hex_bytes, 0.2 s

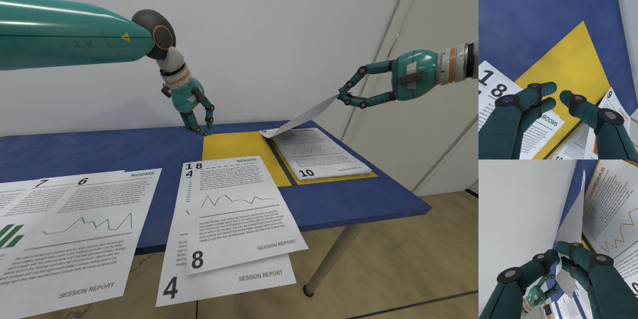R 275 94 431, -59 43 68, 29 90 -31, 0, tips 0 -8 146, 12 5 148, -12 5 148. L -97 195 446, 24 90 36, 48 -43 77, 3, tips 0 11 145, 12 -10 147, -12 -10 147. Base. Head 0 35. Camera 1039, 0 57 82, 100 0 0

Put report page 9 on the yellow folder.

813A34767744805809FFF800800800800800800800800800800800800800800800F8B800800800800800800800800800800800800800800
